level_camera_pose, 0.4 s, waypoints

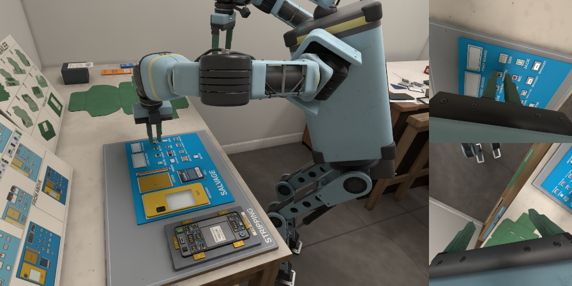R 41 247 986, 0 100 0, -42 0 -91, 110. L -168 468 705, 0 100 0, 94 0 35, 15. Base. Camera 518, 3 56 83, 100 -5 0
R510562497500600500458500409110 L458617426500600500594500535015 B500500500

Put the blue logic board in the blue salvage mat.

R510562496 L474613389507598483593499536036
